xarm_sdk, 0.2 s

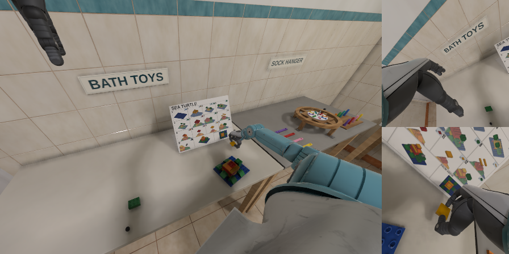R 392 -646 27, 0 -1 -100, 94 -35 0, 15, tips 17 25 107, 17 67 108, 6 44 65. L 472 -32 598, 0 0 -100, -100 0 0, 96, tips 15 12 123, 21 -106 124, 4 -106 125. Base. Camera 110 -55 634, 61 -50 -62, -63 -77 0
right.set_servo_cartesian([391.5, -646.1, 26.6, 179.9, 0.5, 69.5])
right.set_gripper_position(137)
right.move_thumb(17.5, 24.9, 106.9)
right.move_index(17.3, 67.1, 107.6)
right.move_middle(6.3, 43.6, 64.6)
left.set_servo_cartesian([471.9, -32.0, 598.3, -180.0, -0.1, -90.0])
left.set_gripper_position(850)
left.move_thumb(15.2, 12.0, 123.1)
left.move_index(21.2, -105.7, 124.2)
left.move_middle(4.1, -106.2, 125.3)
base.move(0.0, 0.0, 0.0)

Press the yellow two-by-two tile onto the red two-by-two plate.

right.set_servo_cartesian([391.6, -646.1, 26.7, 180.0, 0.4, 69.6])
right.set_gripper_position(6)
right.move_thumb(16.8, 28.8, 104.9)
right.move_index(18.3, 62.0, 105.8)
right.move_middle(6.3, 44.6, 62.6)
base.move(0.0, 0.1, 0.0)
